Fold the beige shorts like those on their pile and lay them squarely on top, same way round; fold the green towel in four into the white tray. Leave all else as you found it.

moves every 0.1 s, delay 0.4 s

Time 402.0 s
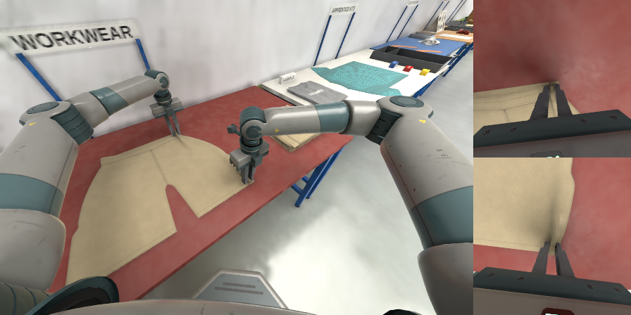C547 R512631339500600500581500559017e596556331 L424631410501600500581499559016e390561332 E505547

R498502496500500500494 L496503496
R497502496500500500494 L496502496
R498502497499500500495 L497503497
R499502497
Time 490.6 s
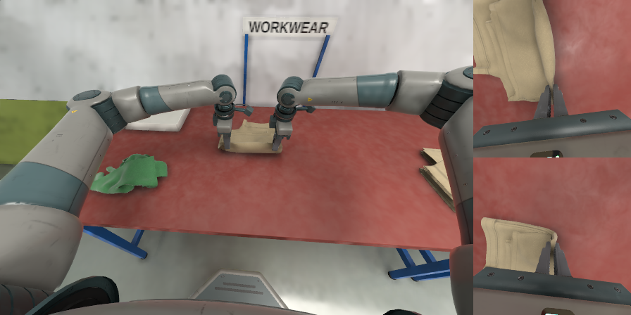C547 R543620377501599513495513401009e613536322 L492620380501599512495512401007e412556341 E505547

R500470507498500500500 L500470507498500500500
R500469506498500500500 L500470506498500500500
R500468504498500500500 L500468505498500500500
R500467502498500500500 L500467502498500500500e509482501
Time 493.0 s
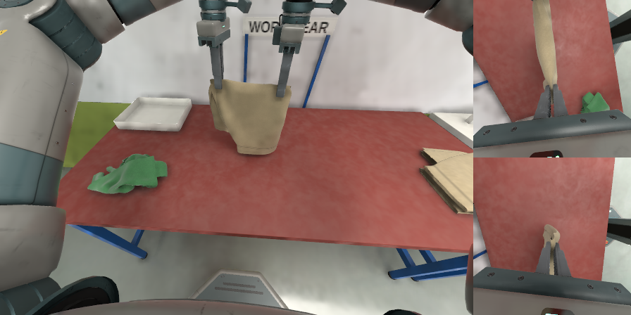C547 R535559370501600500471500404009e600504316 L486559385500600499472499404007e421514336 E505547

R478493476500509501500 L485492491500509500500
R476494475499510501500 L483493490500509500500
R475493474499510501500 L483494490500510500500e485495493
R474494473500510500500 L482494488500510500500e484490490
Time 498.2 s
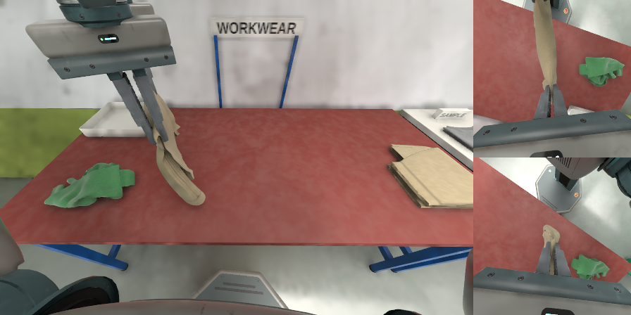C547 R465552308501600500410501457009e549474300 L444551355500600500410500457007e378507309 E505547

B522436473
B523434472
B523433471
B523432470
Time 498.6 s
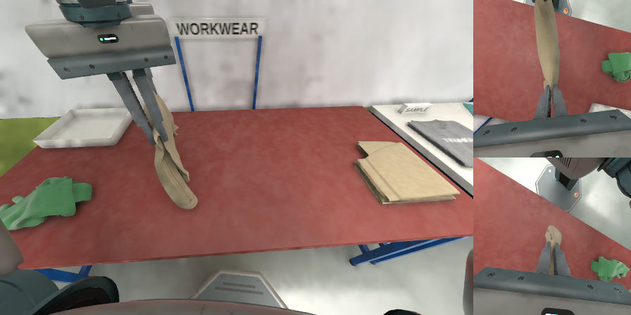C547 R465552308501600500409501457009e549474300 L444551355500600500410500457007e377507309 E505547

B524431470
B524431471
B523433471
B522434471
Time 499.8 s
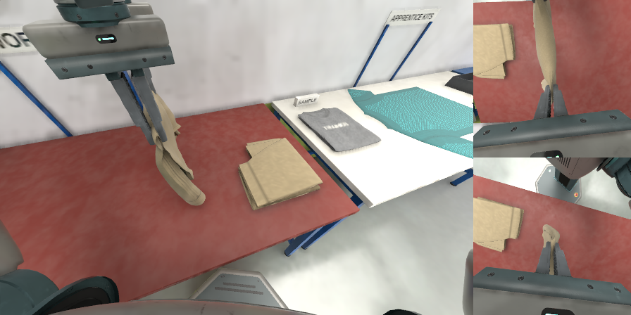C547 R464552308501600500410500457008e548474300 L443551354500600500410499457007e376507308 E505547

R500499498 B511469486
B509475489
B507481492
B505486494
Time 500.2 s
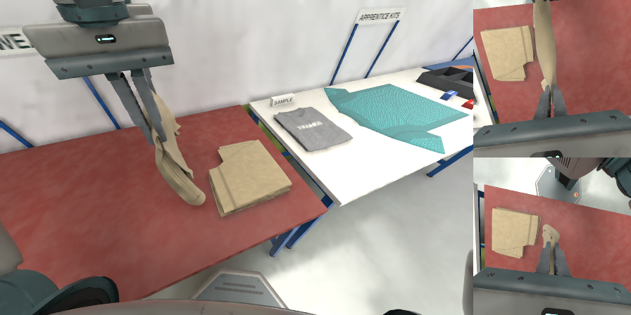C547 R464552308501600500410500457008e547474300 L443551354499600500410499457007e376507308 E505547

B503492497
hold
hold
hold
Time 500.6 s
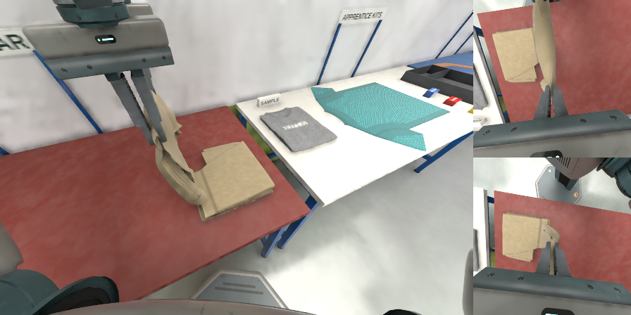C547 R464552308501600500410500457008e548474300 L443551354500600500410499457007e376507308 E505547

hold
hold
R502499499500500500500
hold
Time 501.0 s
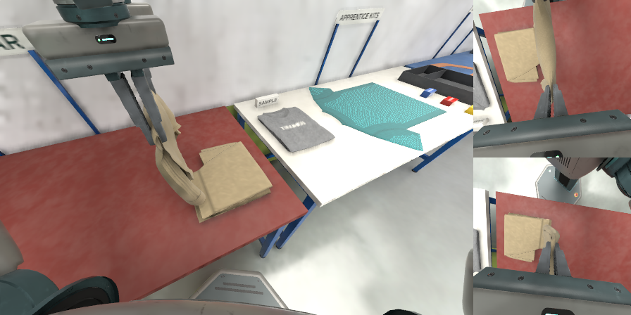C547 R464552308501600500410501457008e548474300 L443551355500600500410500457007e377507309 E505547

hold
hold
hold
hold
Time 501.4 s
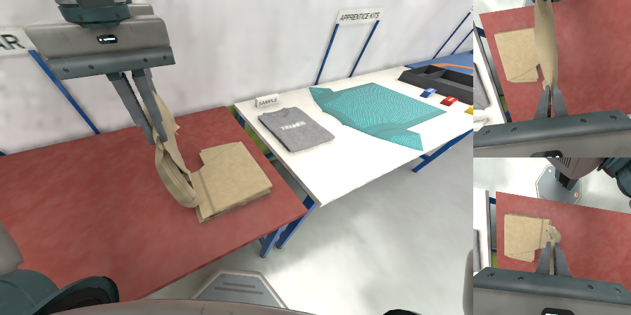C547 R464552308501600500410501457008e548474300 L443551355500600500410500457007e377507309 E505547

hold
hold
hold
hold
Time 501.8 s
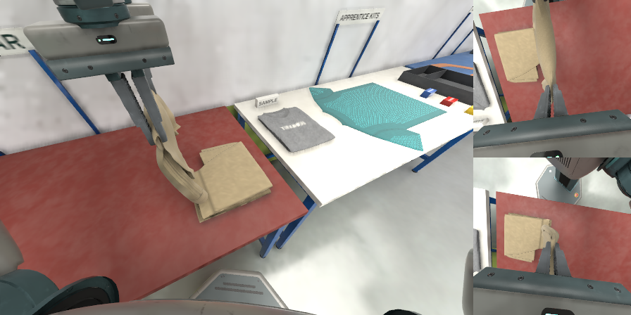C547 R464552308501600500410501457008e548474300 L443551355500600500410500457007e377507309 E505547

hold
hold
hold
hold
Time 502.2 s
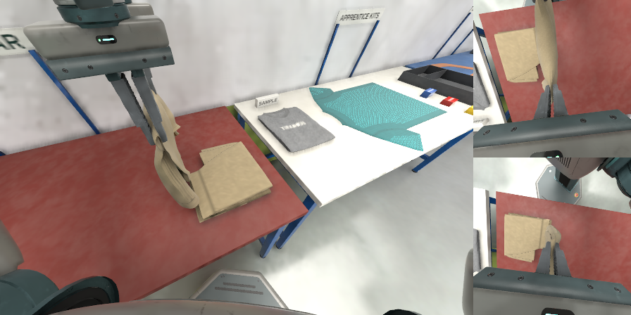C547 R464552308501600500410501457008e548474300 L443551355500600500410500457007e377507309 E505547

hold
hold
hold
hold
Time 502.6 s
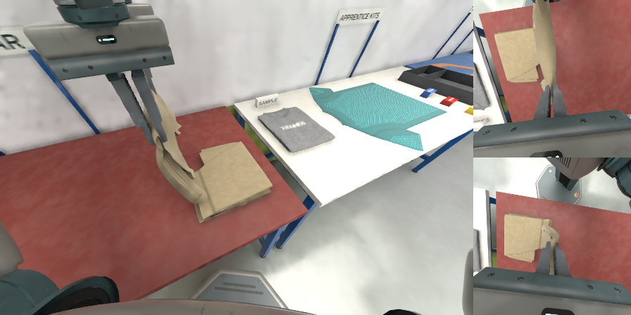C547 R464552308501600500410501457008e548474300 L443551355500600500410500457007e377507309 E505547

hold
hold
hold
hold
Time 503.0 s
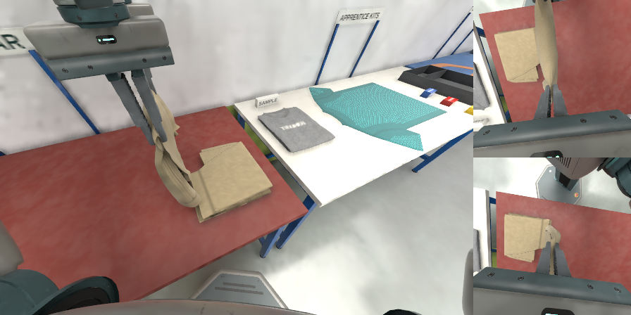C547 R464552308501600500410501457008e548474300 L443551355500600500410500457007e377507309 E505547

hold
hold
hold
hold
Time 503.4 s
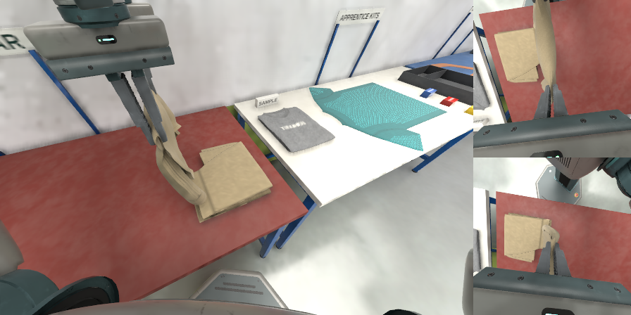C547 R464552308501600500410501457008e548474300 L443551355500600500410500457007e377507309 E505547

hold
hold
hold
hold
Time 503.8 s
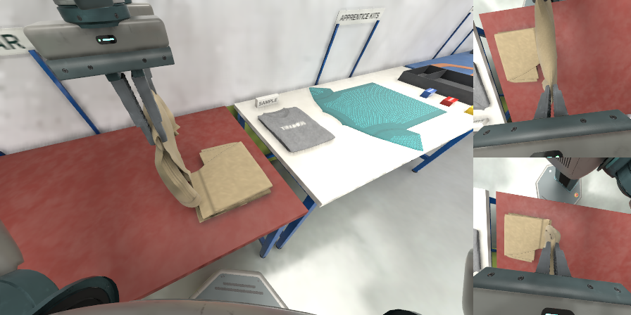C547 R464552308501600500410501457008e548474300 L443551355500600500410500457007e377507309 E505547

hold
hold
hold
hold
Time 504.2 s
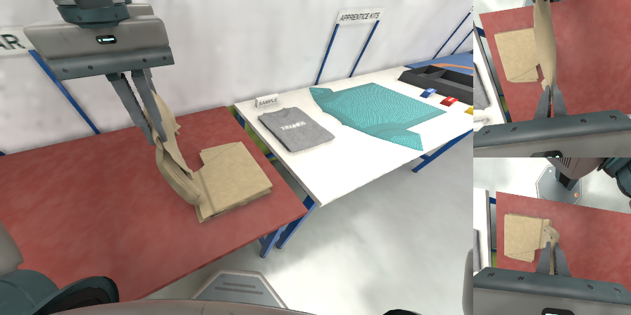C547 R464552308501600500410501457008e548474300 L443551355500600500410500457007e377507309 E505547

hold
hold
hold
hold
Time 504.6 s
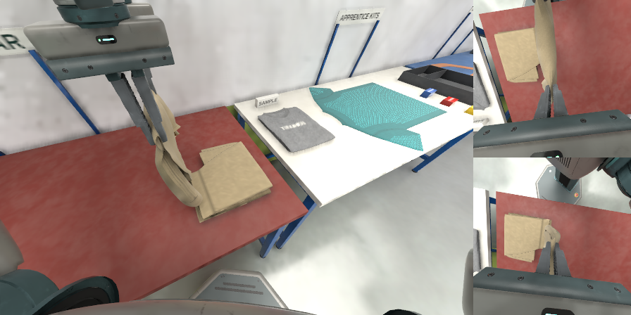C547 R464552308501600500410501457008e548474300 L443551355500600500410500457007e377507309 E505547

hold
hold
hold
hold
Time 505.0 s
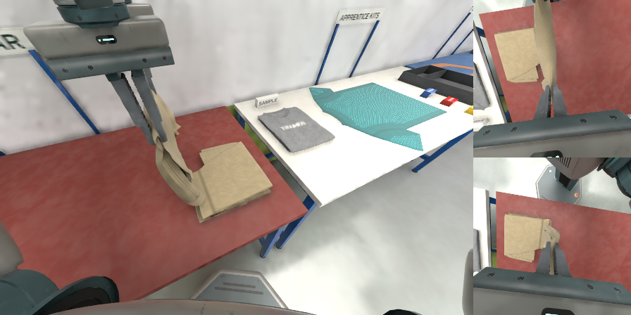C547 R464552308501600500410501457008e548474300 L443551355500600500410500457007e377507309 E505547

hold
hold
hold
hold
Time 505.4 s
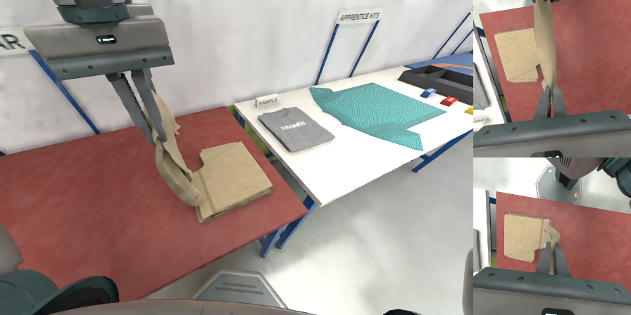C547 R464552308501600500410501457008e548474300 L443551355500600500410500457007e377507309 E505547

hold
hold
hold
hold
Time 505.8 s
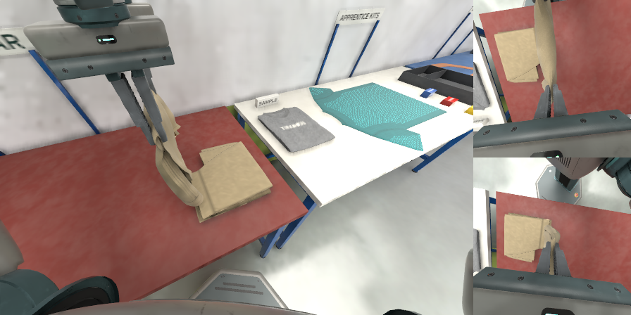C547 R464552308501600500410501457008e548474300 L443551355500600500410500457007e377507309 E505547

hold
hold
hold
R502501498500501501500 L501503498500501500500
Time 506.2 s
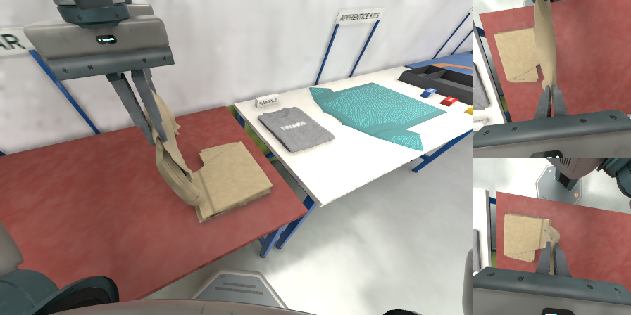C547 R464552308501600500410501457008e548474300 L443551355500600500410500457007e377507309 E505547

R503505497500501502500 L501508497500502500500
R503509496 L502512496500502501500
R503511496 L503513496
R503513496499501502500 L503514496
R503515497 L503515497499500501500
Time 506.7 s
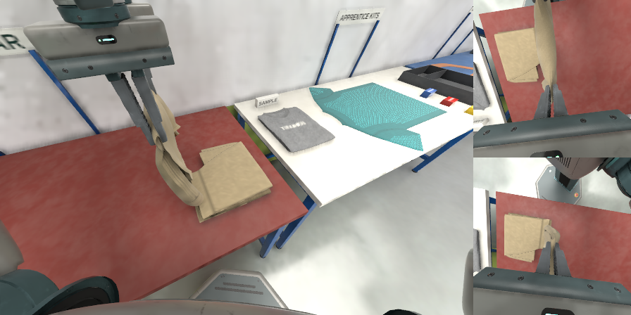C547 R465552308501600500409500458008e549474300 L443552354500600500410500457007e376508309 E505547

R504516498499501502500 L504516498499500502500
R504517498 L505517499
R505518500499500502500 L506518500499501502500
R507519500499500503500 L507519501499501502500e507504508
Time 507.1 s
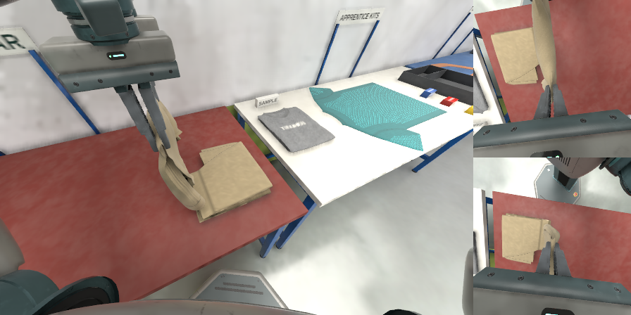C547 R465557307499600499409498458008e550476302 L444557354499600500409499459007e376510310 E505547

R509519502499500503500 L509520502499500503500
R512519503499500503500 L512519503499500503500
R513519504499500503500 L513518503499500503500
R514519505499501504500 L513518504499500504500
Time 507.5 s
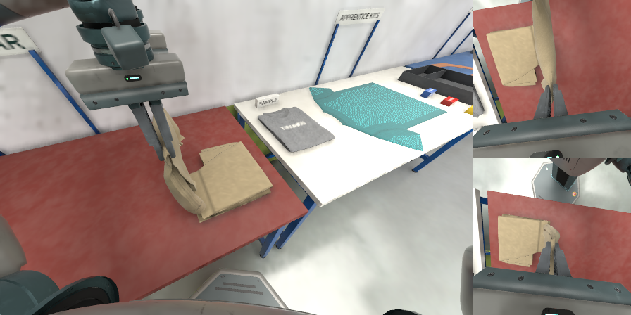C547 R466564307497600498409496458008e552478305 L445563354497600498409496459007e377513312 E505547

R515518505498501504500 L514518505499500504500
R516517505498500504500 L516517506498500504500
R516517506498500504500 L517517506498500504500
R516516505499500504500 L516516506499500504500
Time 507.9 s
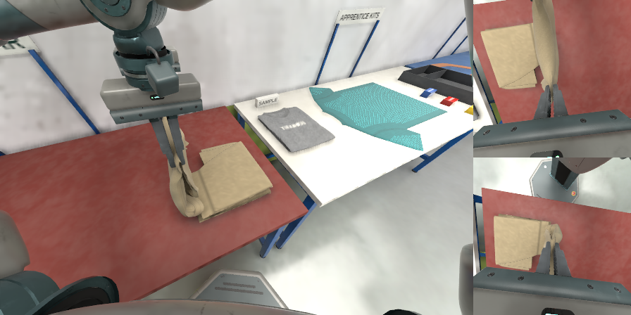C547 R470571309493600497409492458008e558481308 L449571355493600497409492459007e381513316 E505547

R516515506499500504500 L516515505499501503500
R516514505499500503500 L516514505499501503500e521502514
R516513506499500503500 L516513505499500503500
R515512505499500503500 L516512506499500503500
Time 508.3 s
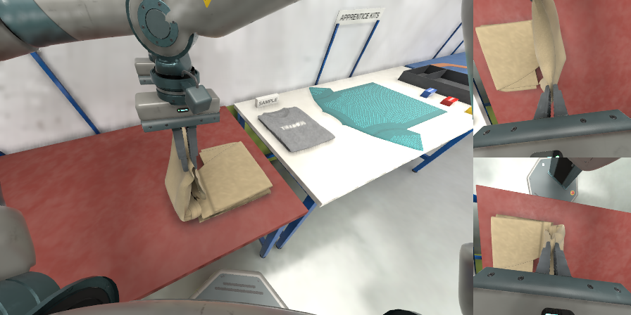C547 R475577311488599494410487459008e565486312 L454577358488599494410486459007e388515322 E505547

R515511505499501503500 L515511505499500503500
R515511505499500503500 L514510505499500503500
R514509505499500503500 L513508504
R513508504499500502500 L512507504500500502500
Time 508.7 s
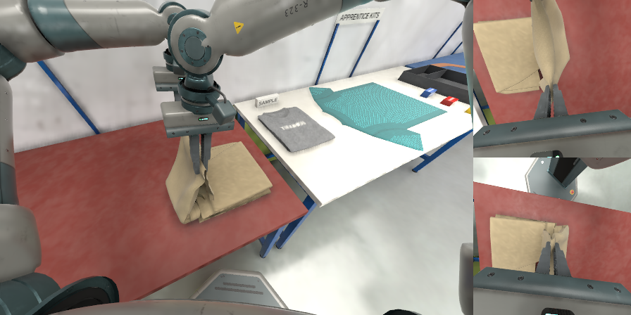C547 R480583313484599493410483459008e572490315 L459583360484598493410482459007e395516327 E505547

R511507503499501502500 L511506503
R509505502 L510506503499500502500
R506503501
hold
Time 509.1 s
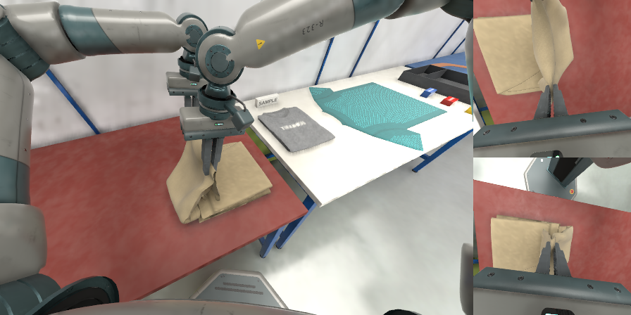C547 R485587315481598491411479459008e579493316 L464587362481598491411479460007e401517330 E505547

hold
hold
hold
hold
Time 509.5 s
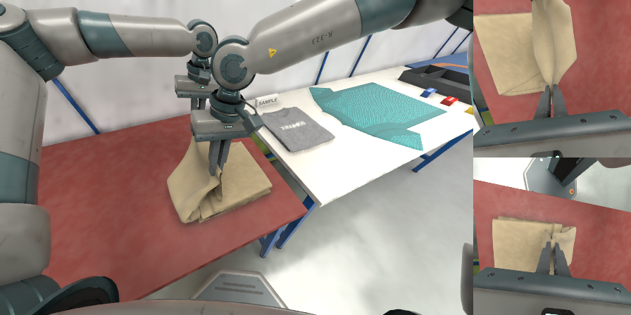C547 R488589317480597491411478460008e581495317 L467589363479597490411477460007e405518332 E505547

R501499499500500501500 L501498499
L502498499
hold
hold
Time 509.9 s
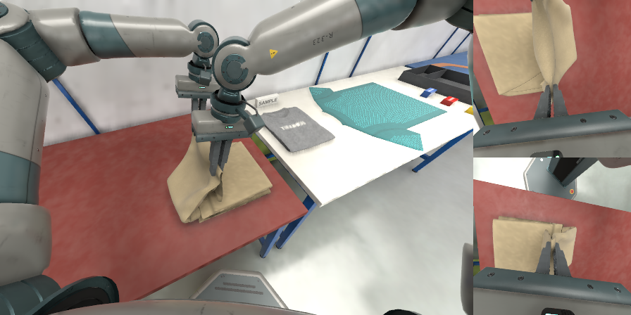C547 R488589317480598491411478460008e581495317 L467589363479597490411477460007e405518332 E505547

hold
R498494498e498497499 L498494497
R496489497 L495490496
R493484496 L492485495
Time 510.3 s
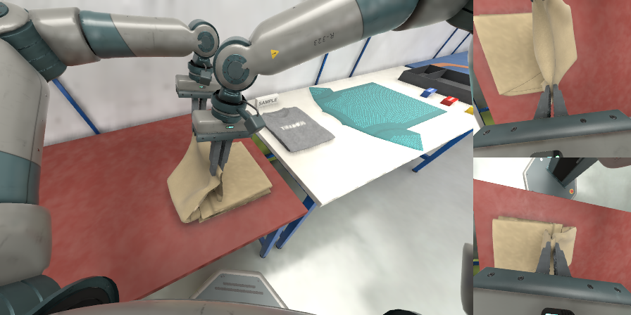C547 R488589317479597491411477460008e582495317 L467589363479597490411477460007e405518332 E505547

R491482495 L490482495
R490480495499500501500 L489480495500501501500
R489479494 L488479494e495489493
R487478493499500502500 L487478493499500502500
R485477492499500502500 L485477492499500502500
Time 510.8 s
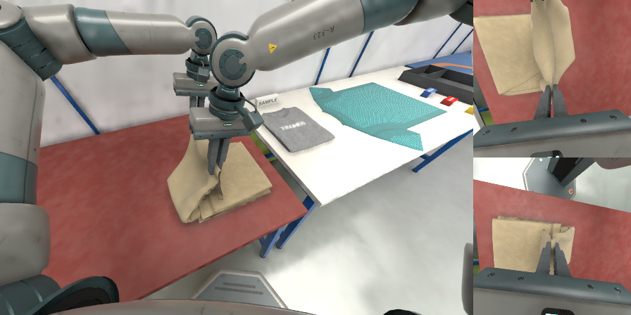C547 R486586316479597491411477460008e580493316 L465586362479597491411477460007e402516330 E505547

R483477490499500502500 L483477491499500503500e493484489
R482478490499500502500 L482477490e493478485
R480477489499500503500 L480477489499500503500e493473481
R478476488499500503500 L479476488e492473480
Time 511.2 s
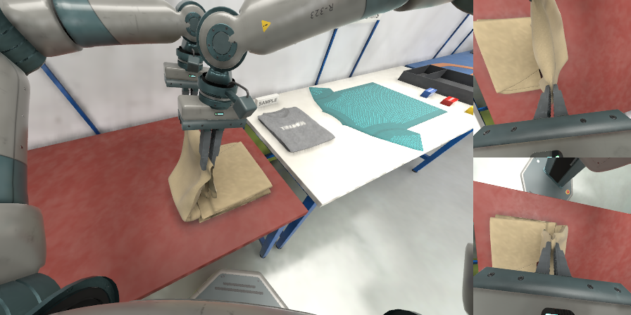C547 R482578314478597490412476460008e578490314 L460579360478597490411476460007e399512327 E505547

R477476488499500503500 L477476488499500503500e490479481
R475477487499500503500 L476476487499500503500e490480481
R474480487499500503500 L474479487498500503500e490481480
R473482486499500504500 L474482487498500503500e489485482
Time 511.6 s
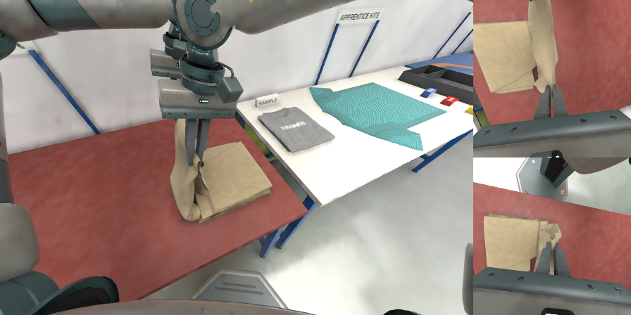C547 R475571311476596488412473460008e573488313 L454571357476596489412473460007e396503321 E505547

R473487486499500504500 L473487486498500504500e486492485
R474491486499500504500 L473491486e484499488
R474495487498500504500 L473495487499500504500e483502489
R474496487 L474496487499500503500e484503489
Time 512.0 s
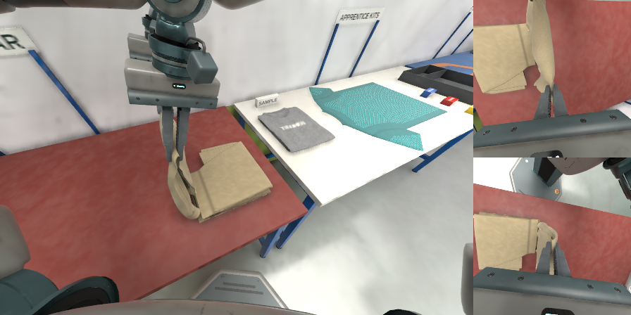C547 R466563307473596487413470460008e567485311 L445563353473596488413470461007e392496313 E505547

R474497487498500503500 L475497487498500504500
R475497487499501503500 L475497487
R476498487499501504500 L476497487499500503500e487498487
R477498488499500504500 L477497488499500503500e490493484
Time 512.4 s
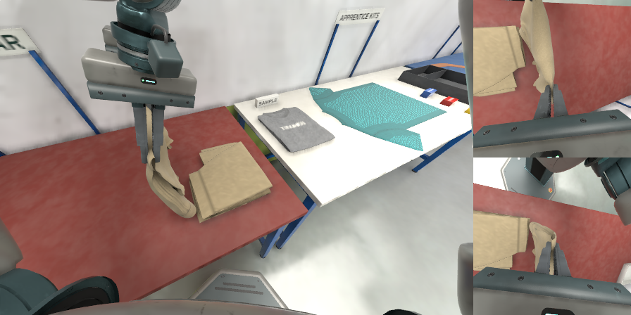C547 R456561303469594486414466461008e560485311 L435561349469594487414467461007e385496308 E505547

R479498488 L479498489499500503500e492493486
R481498490499500503500 L481498490499500503500
R483498491 L483498491499500503500
R485499492499500503500 L485499492
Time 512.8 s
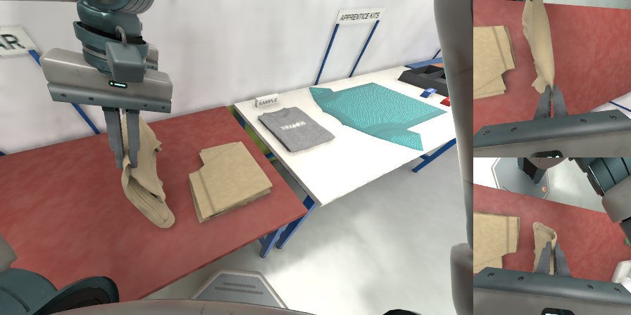C547 R447560298466593485415463462008e553485311 L426560345467593485415463462007e380496303 E505547

R491499494 L491499494
hold
hold
hold
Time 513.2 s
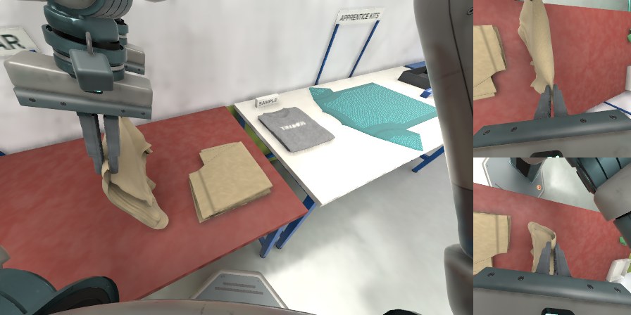C547 R440560295464592483416460462008e548485310 L419560342464592484416460462007e377496299 E505547

hold
hold
hold
hold
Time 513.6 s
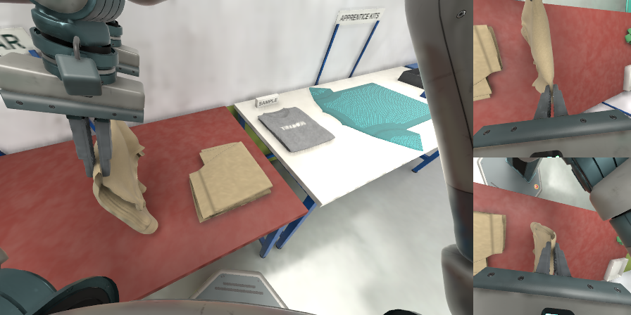C547 R438560295463591483417459462008e548485311 L417560341463592484417460462007e376496299 E505547

hold
R502498498
hold
hold
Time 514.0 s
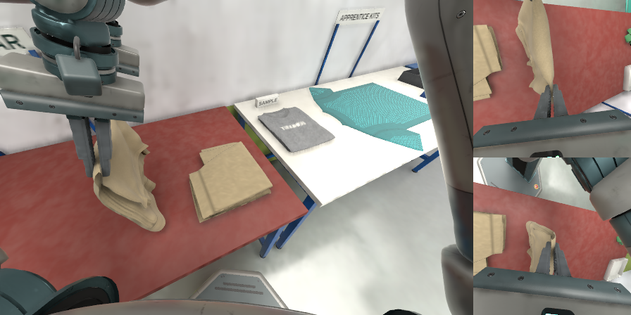C547 R438560295463591483417459462008e548485311 L417560341463592484417460462007e376496299 E505547

hold
hold
hold
hold
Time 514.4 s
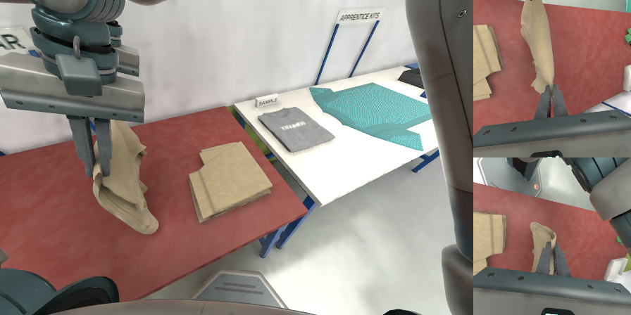C547 R439560294463591483417459462008e548485310 L417560341463592484417460462007e376496299 E505547

hold
hold
hold
hold
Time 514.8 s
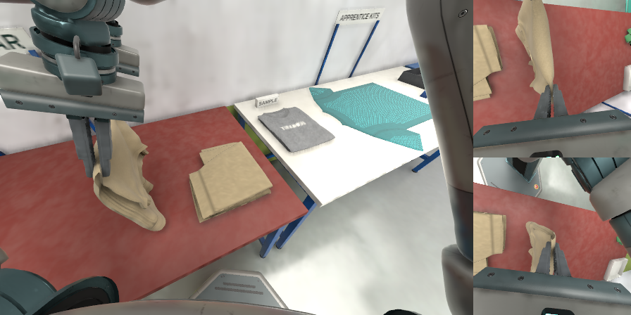C547 R439560294463591483417459462008e548485310 L417560341463592484417460462007e376496299 E505547

hold
hold
hold
hold
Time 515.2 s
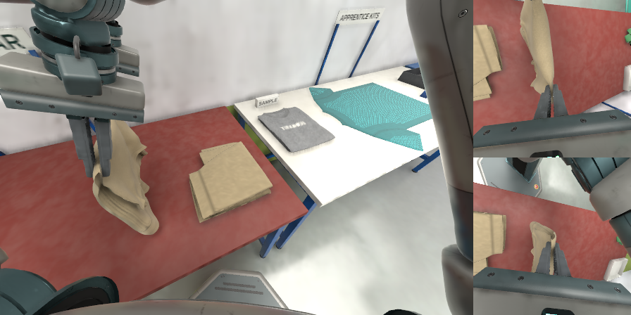C547 R439560294463591483417459462008e548485310 L417560341463592484417460462007e376496299 E505547

hold
hold
hold
hold
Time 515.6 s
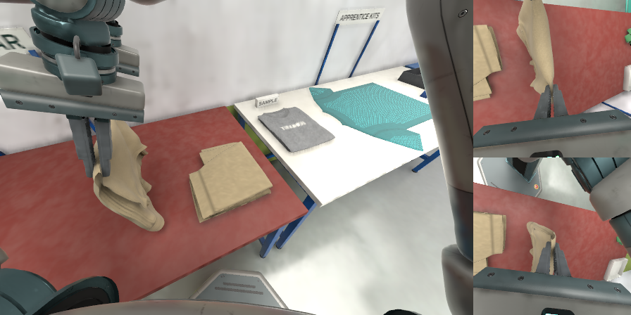C547 R439560294463591483417459462008e548485310 L417560341463592484417460462007e376496299 E505547

hold
R501498499
hold
hold
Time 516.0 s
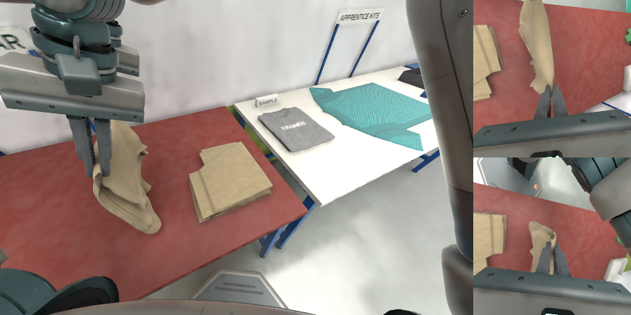C547 R439560294463591483417459462008e548485310 L417560341463592484417460462007e376496299 E505547

hold
hold
hold
hold
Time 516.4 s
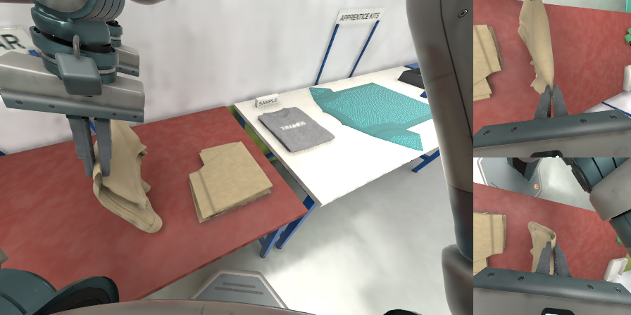C547 R439560294463591483417459462008e548485310 L417560341463592484417460462007e376496299 E505547

hold
hold
hold
hold
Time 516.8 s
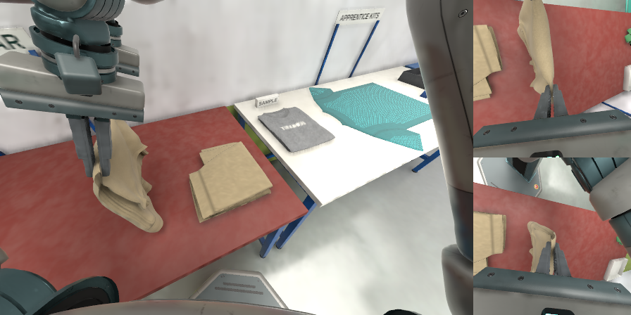C547 R439560294463591483417459462008e548485310 L417560341463592484417460462007e376496299 E505547

hold
hold
hold
hold
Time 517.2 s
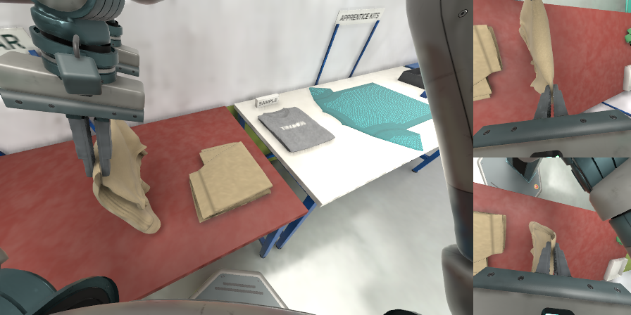C547 R439560294463591483417459462008e548485310 L417560341463592484417460462007e376496299 E505547

hold
hold
hold
hold
